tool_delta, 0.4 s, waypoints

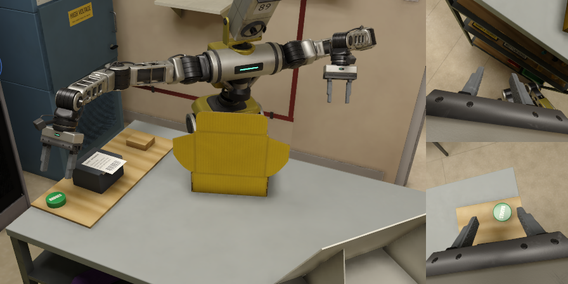R -441 815 1125, -20 88 -44, -91 0 41, 77. L 457 789 1536, -4 86 -50, -100 0 7, 52. Camera 933, 1 54 84, 100 -1 0

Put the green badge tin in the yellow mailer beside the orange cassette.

R507507504499501501500 L500500500
